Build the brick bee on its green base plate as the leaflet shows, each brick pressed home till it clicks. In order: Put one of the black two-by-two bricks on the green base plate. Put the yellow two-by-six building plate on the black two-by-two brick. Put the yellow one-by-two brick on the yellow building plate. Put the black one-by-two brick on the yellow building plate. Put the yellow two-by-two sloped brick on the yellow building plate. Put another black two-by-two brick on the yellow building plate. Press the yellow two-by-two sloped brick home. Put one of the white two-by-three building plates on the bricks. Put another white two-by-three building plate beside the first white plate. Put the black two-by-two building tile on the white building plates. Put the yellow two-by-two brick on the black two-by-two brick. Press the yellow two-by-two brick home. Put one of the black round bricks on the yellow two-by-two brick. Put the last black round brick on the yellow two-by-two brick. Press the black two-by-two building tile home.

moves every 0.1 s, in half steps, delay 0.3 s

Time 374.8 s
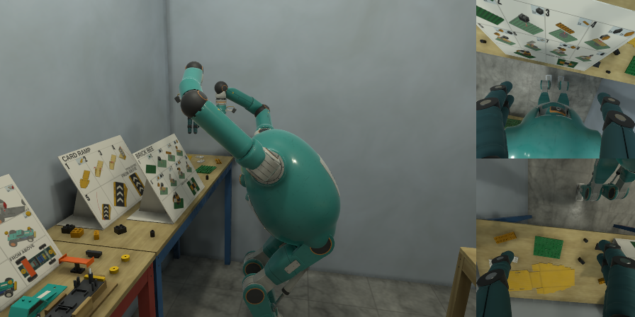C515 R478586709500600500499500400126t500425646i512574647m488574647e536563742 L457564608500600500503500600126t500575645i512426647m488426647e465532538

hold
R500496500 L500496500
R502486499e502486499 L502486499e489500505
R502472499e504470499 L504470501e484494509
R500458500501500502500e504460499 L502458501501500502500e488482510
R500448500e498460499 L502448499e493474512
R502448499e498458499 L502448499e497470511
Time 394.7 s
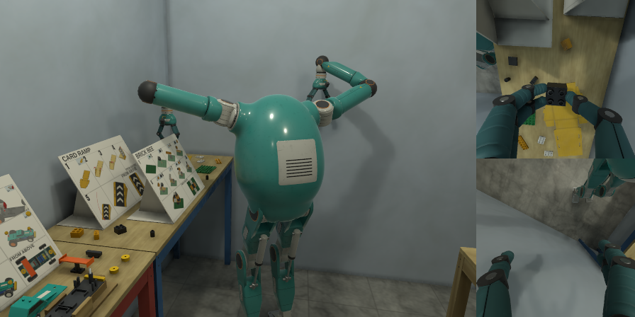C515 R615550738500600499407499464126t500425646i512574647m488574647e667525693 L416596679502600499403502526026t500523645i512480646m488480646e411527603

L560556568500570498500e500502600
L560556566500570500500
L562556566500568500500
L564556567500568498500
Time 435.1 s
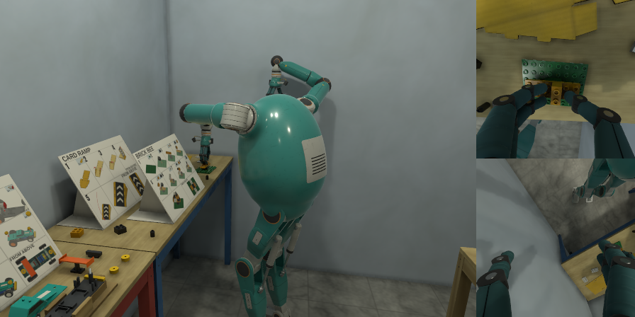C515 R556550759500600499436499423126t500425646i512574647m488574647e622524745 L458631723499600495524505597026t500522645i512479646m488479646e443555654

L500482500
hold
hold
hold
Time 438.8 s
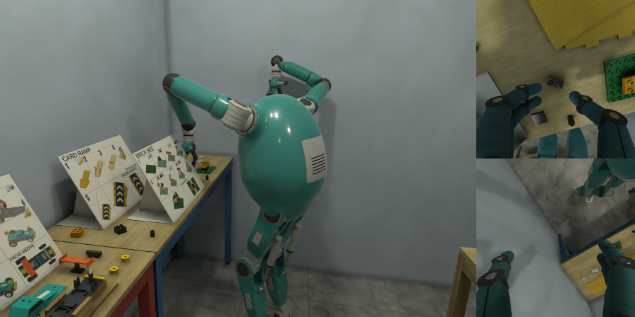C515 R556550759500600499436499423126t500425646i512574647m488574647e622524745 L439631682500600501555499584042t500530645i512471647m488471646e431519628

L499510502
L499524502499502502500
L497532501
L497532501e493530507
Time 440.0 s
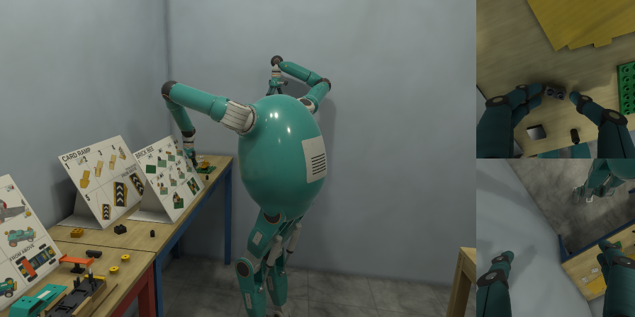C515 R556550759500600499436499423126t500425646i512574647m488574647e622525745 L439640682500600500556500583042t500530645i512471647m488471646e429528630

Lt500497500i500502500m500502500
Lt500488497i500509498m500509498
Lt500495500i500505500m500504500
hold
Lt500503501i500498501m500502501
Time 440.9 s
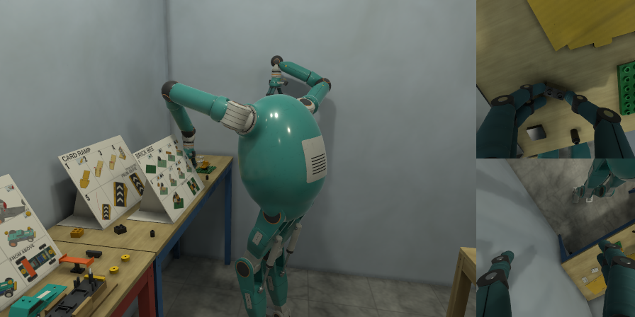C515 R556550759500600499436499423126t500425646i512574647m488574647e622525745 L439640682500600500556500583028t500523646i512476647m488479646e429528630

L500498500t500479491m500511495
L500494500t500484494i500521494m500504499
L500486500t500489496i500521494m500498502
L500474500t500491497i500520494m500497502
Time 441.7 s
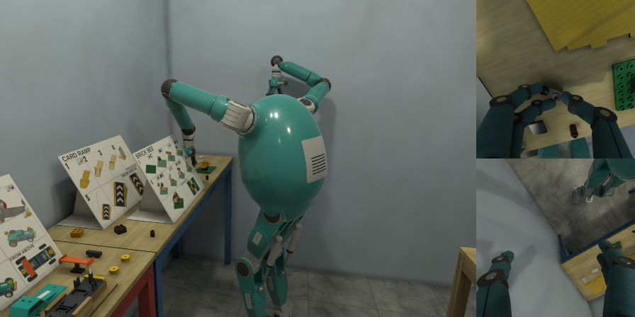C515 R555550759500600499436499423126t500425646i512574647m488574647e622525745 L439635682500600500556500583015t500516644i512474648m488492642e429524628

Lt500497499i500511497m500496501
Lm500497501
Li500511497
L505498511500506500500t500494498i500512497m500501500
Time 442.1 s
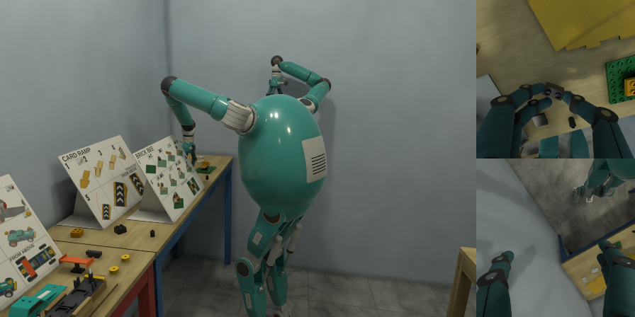C515 R556550759500600499436499423126t500425646i512574647m488574647e622525745 L439631682500600500556500583020t500518645i512476647m488487644e429522627

L513494526500518500500t500493498m500501500
L524490546499536502500
L535486568498552503500
L546482585499564504500i500510497
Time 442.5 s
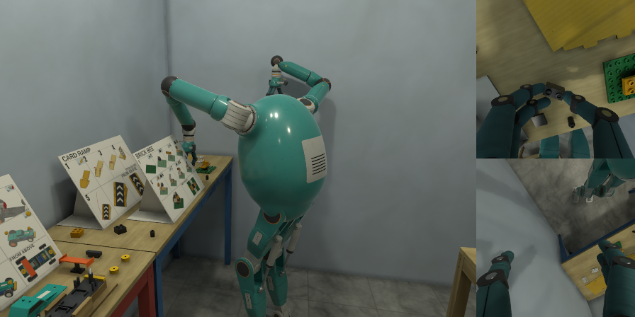C515 R555550759500600499436499423126t500425646i512574647m488574647e622525745 L439631684500600500559500581021t500519645i512477647m488485645e429523627

L551480591499570504500e539514566
L549480590501570506500t500495498m500499500e542516563
L546482588502566504500i500509497e541520557
L537490569501552503500
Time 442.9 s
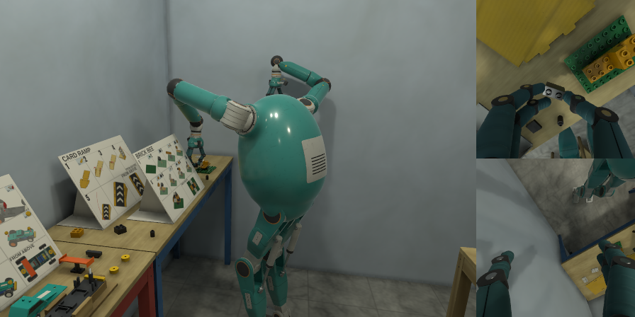C515 R555550759500600499436499423126t500425646i512574647m488574647e622525745 L448628699497600500586502552021t500519645i512477647m488486645e433525637

L524498543502534501500t500494498i500510497
L511504522502518501500t500492498i500511497m500501500
L505504511502508501500t500491497i500512496m500502499
Li500513496
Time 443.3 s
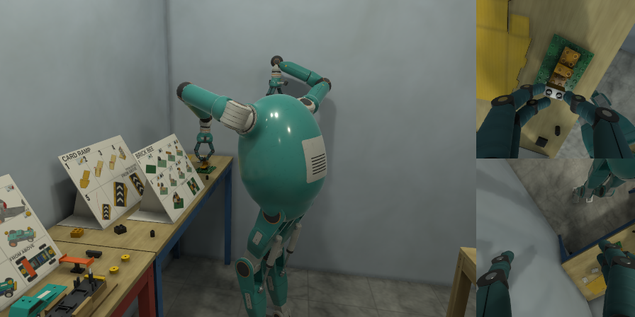C515 R556550759500600499436499423126t500425646i512574647m488574647e622524745 L457625715495600502599504511022t500520645i512477647m488485645e442530650

hold
Li500512497
hold
hold
L500500500500502500500
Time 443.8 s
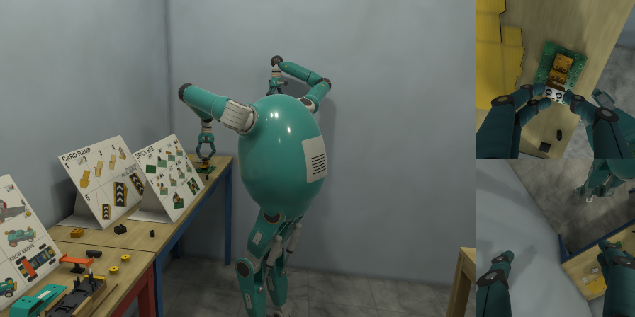C515 R556550759500600499436499423126t500425646i512574647m488574647e622524745 L458625717495600503600505505020t500519645i512477647m488487644e443531652

Lt500493498m500500501
hold
hold
L499508502497502501500t500493498i500511497m500499500
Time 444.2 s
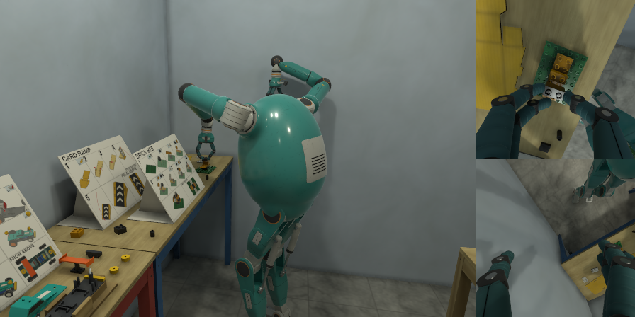C515 R555550759500600499436499423126t500425646i512574647m488574647e622524745 L458625717495600503600505505020t500519645i512477647m488487644e443531652

L499518502496504502500t500494498i500510497
L501522503496504502500t500495498i500509497m500498500
L501518503496504502500
L501512503498502503500i500510497
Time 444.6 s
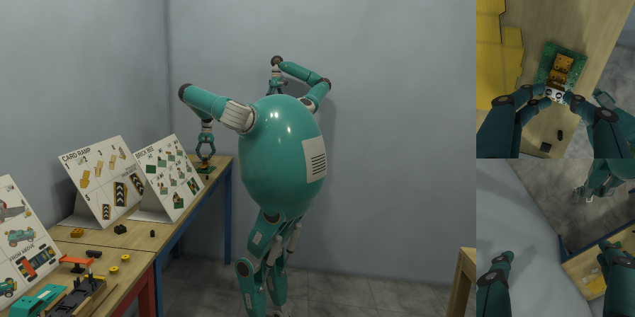C515 R556550759500600499436499423126t500425646i512574647m488574647e622524745 L457626717495600502600505504021t500519645i512477647m488486645e443532652

L501508503t500493498i500511497m500501500
L501504503t500491497i500513496m500503499
L501504503t500490497
L502504501
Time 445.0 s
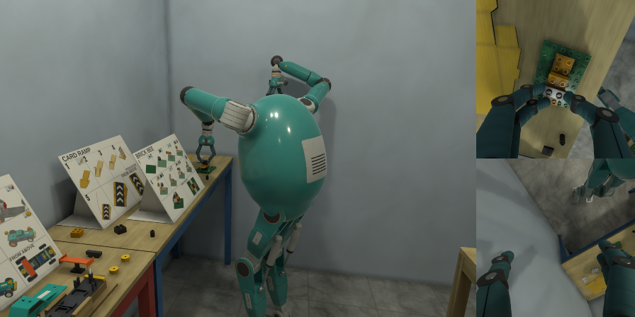C515 R555550759500600499436499423126t500425646i512574647m488574647e622524745 L457630718493600500600507501022t500520645i512477647m488485645e445535654

L501504498t500491497
L500506500t500492498i500511497m500500501
L498508499t500493498m500499501
hold
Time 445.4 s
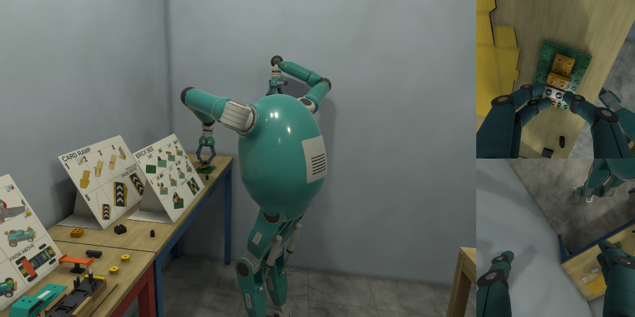C515 R555550759500600499436499423126t500425646i512574647m488574647e622524745 L458631718493600500600507501020t500519645i512477647m488487644e445535655

Lt500494498i500510497m500499500
Lt500495498m500498500
Li500509498
Lt500495499
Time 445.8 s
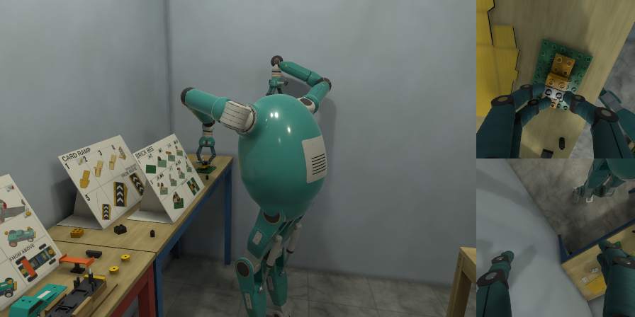C515 R556550759500600499436499423126t500425646i512574647m488574647e622524745 L458631718493600500600507501020t500519645i512477647m488487645e445536655

Lt500493498i500512497m500501500
L500504500t500491497i500513496m500503499
L500508500
L498510499m500501499
L498510499t500492498i500512497
hold
Li500514496
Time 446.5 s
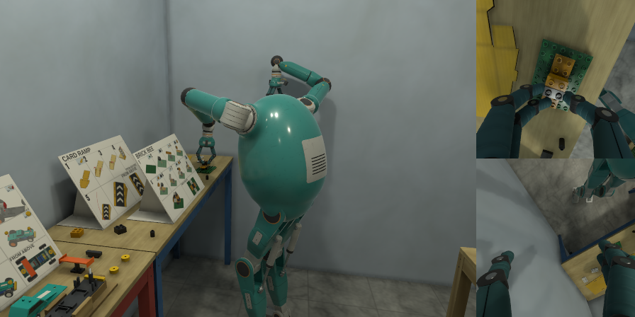C515 R556550759500600499436499423126t500425646i512574647m488574647e622524745 L458632718493600500600507501020t500519645i512477647m488487644e445536655

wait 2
L500504500t500496499i500507499
L500500500t500499500i500500501
Lt500501500i500498500m500498500
Lt500503500i500498500m500497500
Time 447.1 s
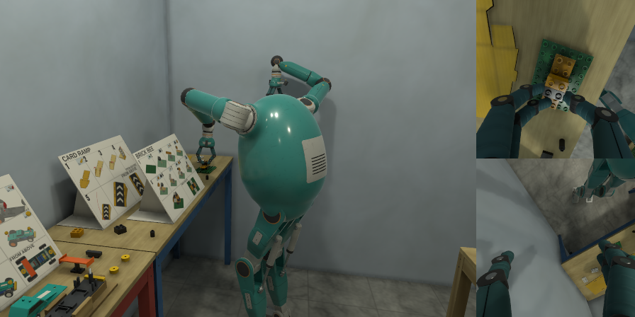C515 R556550759500600499436499423126t500425646i512574647m488574647e622524745 L458632718493600500600507501020t500519645i512477647m488487644e445536655

Lt500504500i500497499m500495500
Lt500508500i500495499m500492501
Li500496500m500491502
Li500500499m500492502
Li500502500m500494502
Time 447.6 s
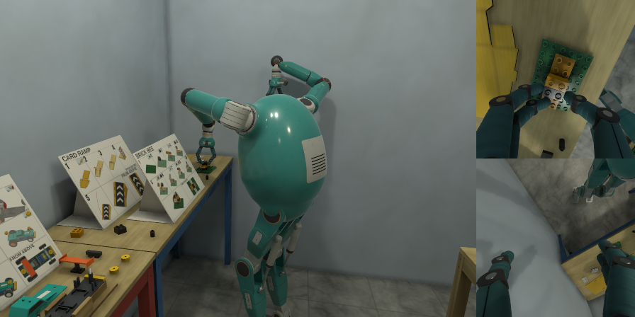C515 R555550759500600499436499423126t500425646i512574647m488574647e622524745 L458632718493600500600507501025t500521645i512474647m488485644e445536655

Lt500502500i500501500m500495501
hold
L499490497m500497500
L496472495500498500500t500501500
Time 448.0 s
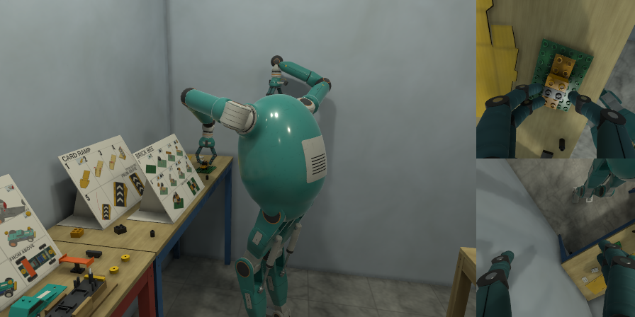C515 R556550759500600499436499423126t500425646i512574647m488574647e622524745 L458632718493600500600507501037t500528645i512472646m488476646e445536655

L480466479501482498500
L461474451499460497500
L443488431499442497500e460466445
L435500421501432496500e459470440
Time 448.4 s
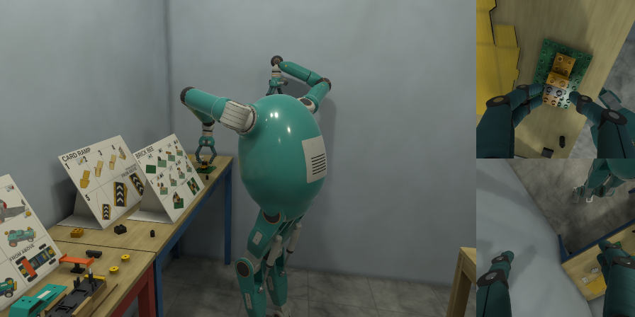C515 R556550759500600499436499423126t500425646i512574647m488574647e622524745 L457629718493600500600507502041t500529645i512472647m488472646e445534654

L432508416501428496500
L430508415501428498500
L431512413501430498500
L432510416502430497500
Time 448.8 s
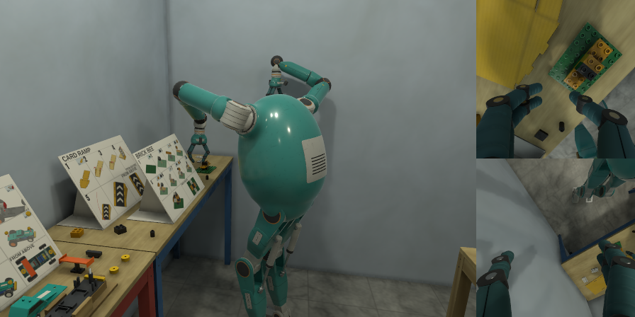C515 R555550759500600499436499423126t500425646i512574647m488574647e622524745 L447626705495600498592505539041t500530645i512472647m488471646e437528643

L432510416502428497500e472486432
L432510416501428498500e476490430
L432510416501428498500e471506419
L430508415503430499500e470518406
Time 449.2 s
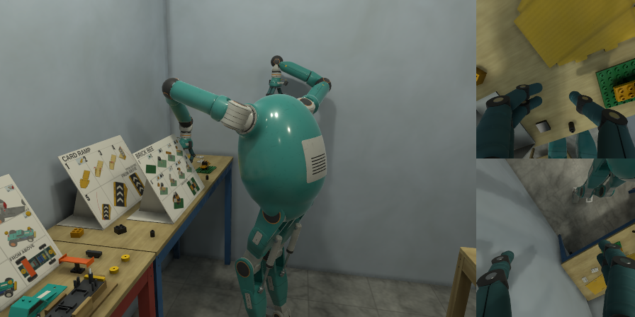C515 R556550759500600499436499423126t500425646i512574647m488574647e622524745 L432628687498600498559503580041t500530645i512472647m488471646e429525628

L434514416502432501500e476522412
L439508423502436501500e486512425
L450508439500448500500e491516440
L465504456500464500500e495512455
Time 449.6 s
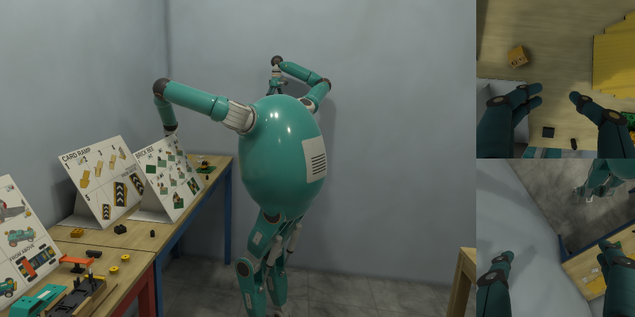C515 R555550759500600499436499423126t500425646i512574647m488574647e622525745 L415631666501600499504501600041t500530645i512472647m488471646e422526606

L480502476500480500500e497508476
hold
hold
hold
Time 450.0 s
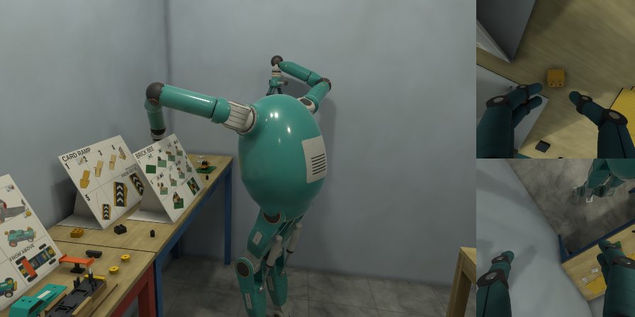C515 R556550759500600499436499423126t500425646i512574647m488574647e622524745 L406632655501600500471500596041t500530645i512472647m488471646e420528597

L500500500
hold
hold
L493512503
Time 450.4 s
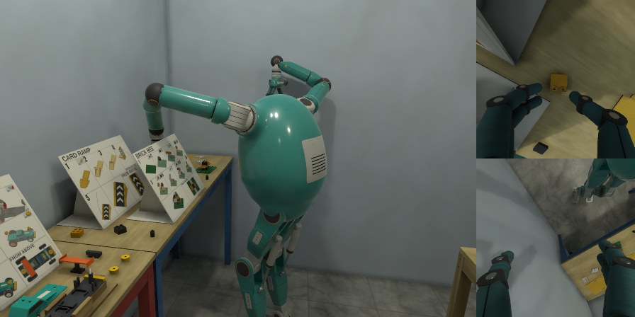C515 R556550759500600499436499423126t500425646i512574647m488574647e622524745 L405632654501600500468500595041t500530645i512472647m488471646e420529596

L488522504
L488530504501500503500
L491534503
L494530501
L500522500500502500500
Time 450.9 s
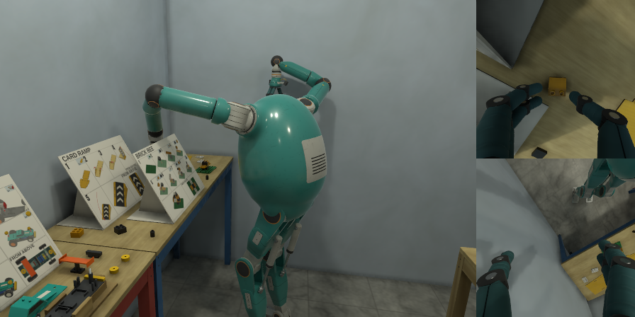C515 R556550759500600499436499423126t500425646i512574647m488574647e622524745 L403635655501600500468500595041t500530645i512472647m488471646e420530597

L500512500
L500508500
hold
hold
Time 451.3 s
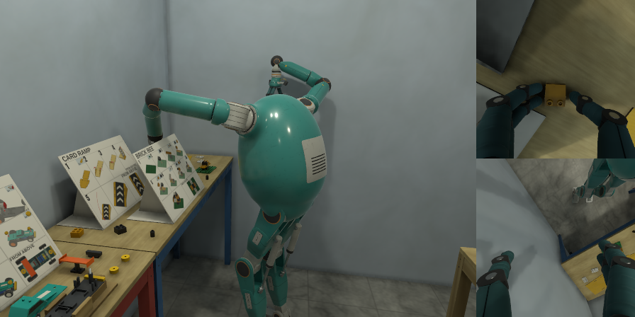C515 R555550759500600499436499423126t500425646i512574647m488574647e622524745 L402641655500600500469500595041t500530645i512472647m488471646e419534599

Lt500496500i500504500m500504500
Lt500495500i500505500m500505500
Lt500495500i500505500
Lt500495500i500505500m500505500
Lt500496500i500504500m500505500
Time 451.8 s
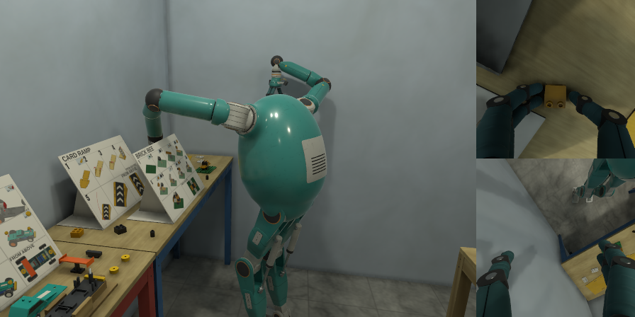C515 R556550759500600499436499423126t500425646i512574647m488574647e622524745 L402641655499600500469500595036t500527645i512474647m488474646e419535599

Lt500493498i500506499m500505499
Lt500484494i500512496m500511496
Lt500479491i500516494m500515494
Lt500482493i500514495m500513496
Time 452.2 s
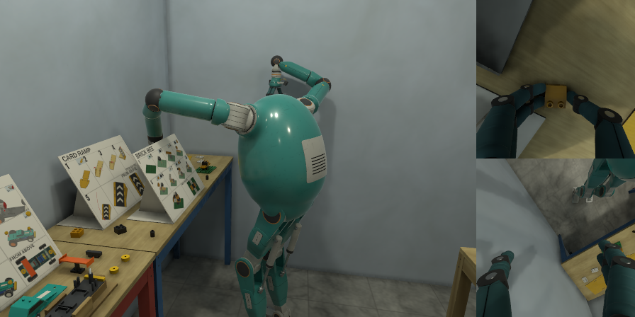C515 R556550759500600499436499423126t500425646i512574647m488574647e622524745 L402641655499600500469500595029t500524646i512478647m488477647e419535599

L500496500m500513496
L500490500t500483494
L500480500
L500470500t500484494
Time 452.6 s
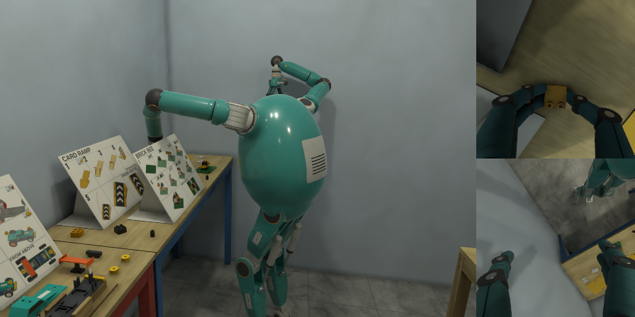C515 R555550759500600499436499423126t500425646i512574647m488574647e622524745 L402641655499600500469500595026t500522645i512479646m488479646e419535599

L500466500
L502468501
L500480500
L500492500
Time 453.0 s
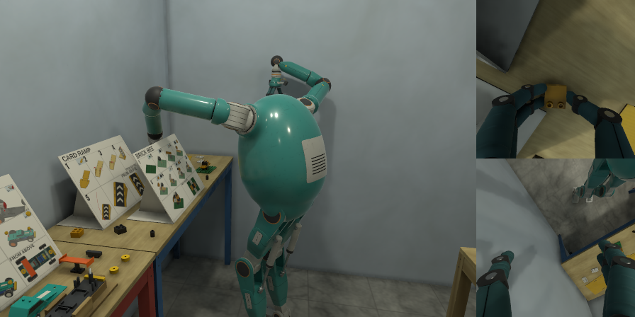C515 R555550759500600499436499423126t500425646i512574647m488574647e622524745 L402636655499600500469499595026t500522645i512479646m488479646e419532598

hold
hold
L511498515500492500500
L529496532500484500500
L548494553500474500500e506486551
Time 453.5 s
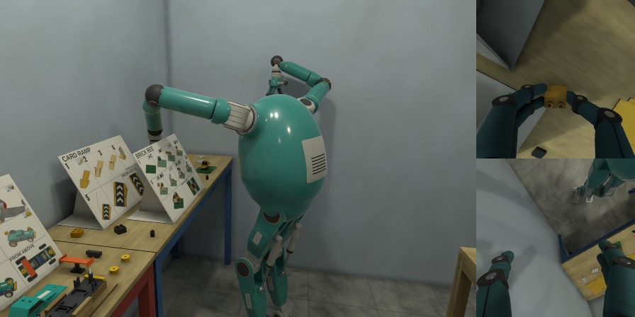C515 R555550759500600499436499423126t500425646i512574647m488574647e622524745 L402633655499600500469500595026t500522645i512479646m488479646e420530596

L561492569500466500500e512482567
L571490581500462500500e515484576
L574486586500460500500e520486580
L578492584498458499500e525492583
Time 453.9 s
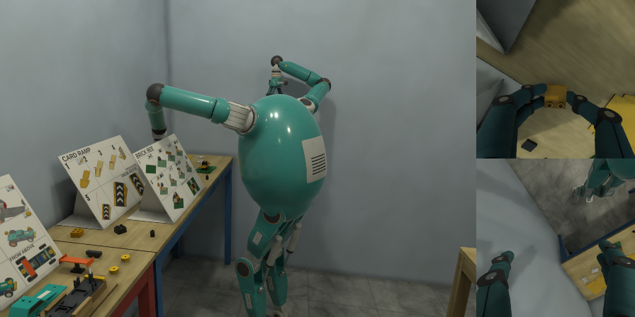C515 R555550759500600499436499423126t500425646i512574647m488574647e622525745 L408632661499600500459500591026t500522645i512479646m488479646e421529602

L574486586500458500500e532488580
L576490584501458498500
L577492582501458498500
L576488584502458501500
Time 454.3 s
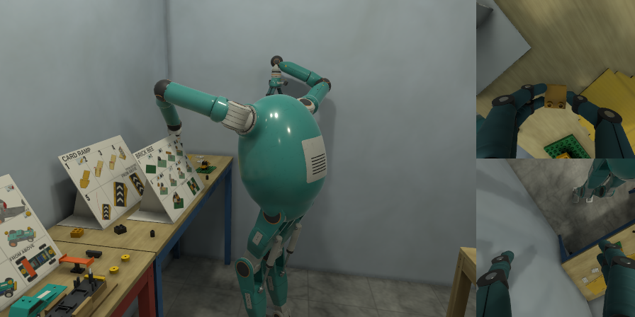C515 R555550759500600499436499423126t500425646i512574647m488574647e622525745 L424630679500600499434500575026t500522645i512479646m488479646e425526619

L576488584500458500500
L573488580500460500500
L566492573500464500500
L545498551502476501500
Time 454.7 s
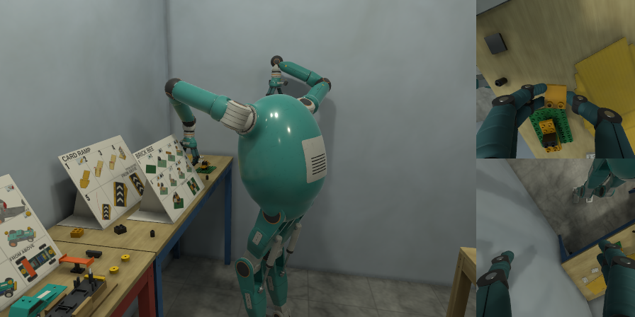C515 R555550759500600499436499423126t500425646i512574647m488574647e622524745 L440628696500600499414500551026t500522645i512479646m488479646e433525636

L526504530503486499500
L511506512501494498500
L505504506
L502502501500500500500
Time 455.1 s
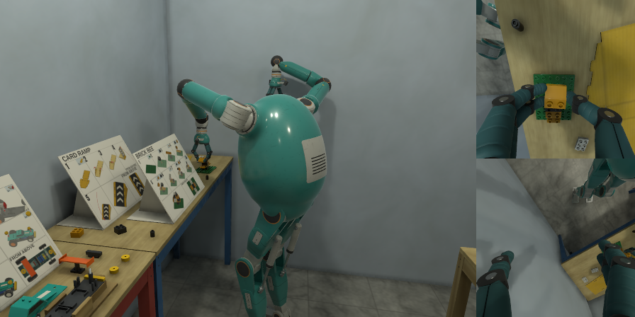C515 R556550759500600499436499423126t500425646i512574647m488574647e622524745 L455626712500600499404500527026t500522645i512479646m488479646e444527651

L500500500
hold
hold
hold
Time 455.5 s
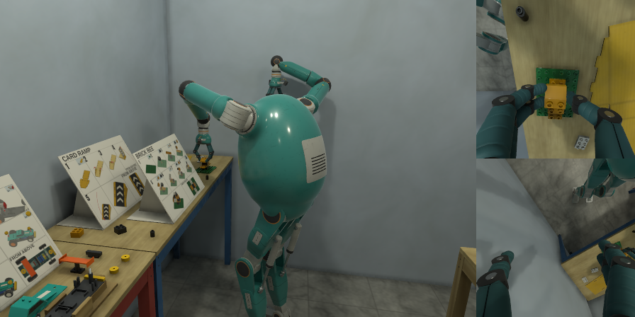C515 R555550759500600499436499423126t500425646i512574647m488574647e622524745 L456627713501600499403501525026t500522645i512479646m488479646e444528651

L496500499498498499500
L494504498
L496512499
L498518499
L500520500
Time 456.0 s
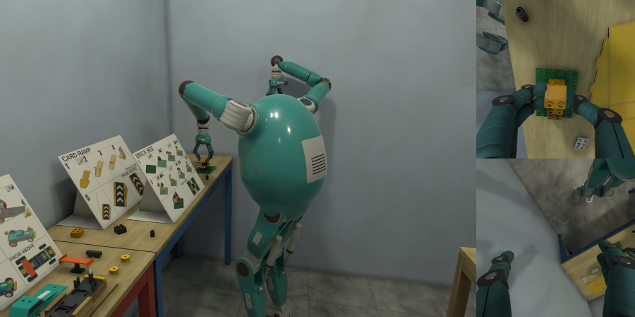C515 R556550759500600499436499423126t500425646i512574647m488574647e622524745 L455627713501600498403501524026t500522645i512479646m488479646e444528651

L500518500
L501512503
L502508504
L501506503
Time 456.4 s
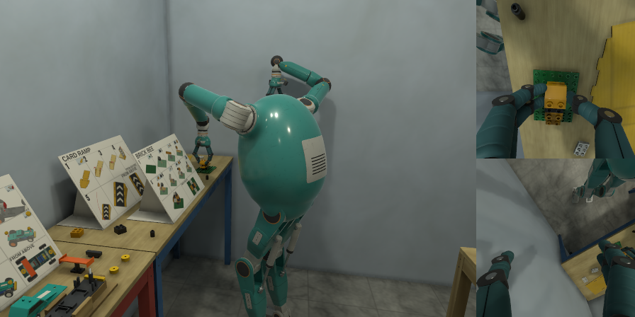C515 R556550759500600499436499423126t500425646i512574647m488574647e622524745 L455631713501600498403501524026t500522645i512479646m488479646e444530652

hold
L500504500t500485495i500513496m500512496
hold
L500504500
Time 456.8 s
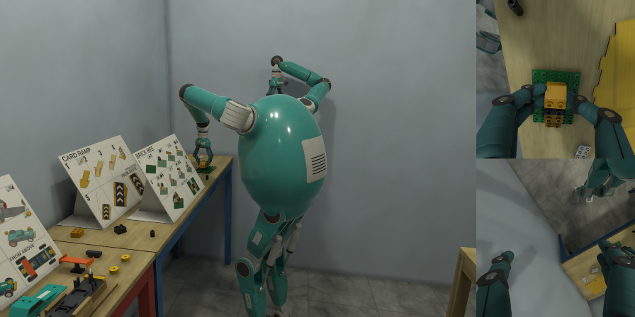C515 R556550759500600499436499423126t500425646i512574647m488574647e622524745 L455632713501600498403501524026t500522645i512479646m488479646e444532653

L500504500
hold
L500504500
hold
hold
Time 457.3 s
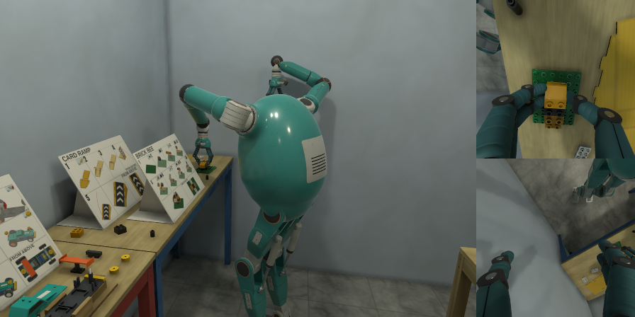C515 R556550759500600499436499423126t500425646i512574647m488574647e622524745 L455633713501600498403501525027t500522645i512479646m488478646e444532653

L500502500t500489496i500510497m500509497
L500500500t500496499i500503499m500503499
Lt500501500i500499500m500499500
Lt500502500i500498500m500498500
Lt500503500i500497500m500497500
Li500497500m500497500
Lt500503500i500496500m500496500
Lt500503500i500496500
Lt500503500m500497500
Li500498500
L500496500t500502500
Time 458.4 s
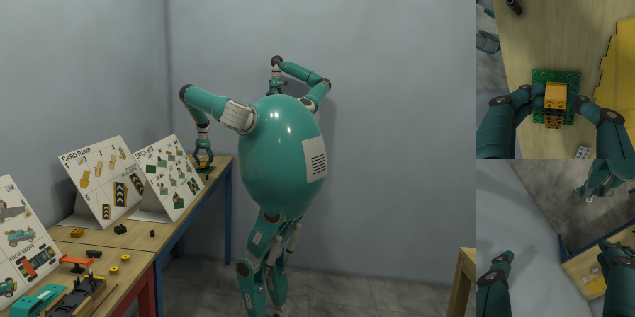C515 R555550759500600499436499423126t500425646i512574647m488574647e622524745 L455633713501600498403501524035t500526645i512475646m488474646e444532653

L500480500
L497460498
L486440488
L470428477501502498500
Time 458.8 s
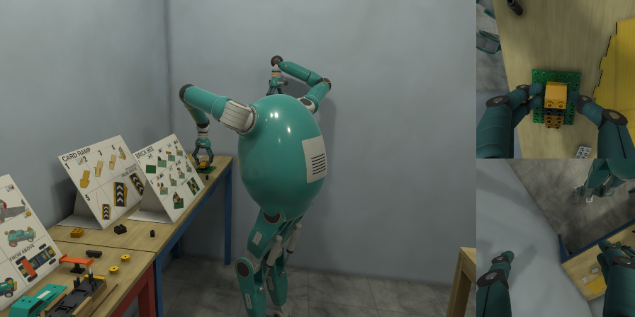C515 R555550759500600499436499423126t500425646i512574647m488574647e622524745 L455632713501600498403501525041t500529645i512472647m488472646e444532653

L446436458501504498500e472452446
L427452444500506500500
L416462435500508500500
L413464432500508500500
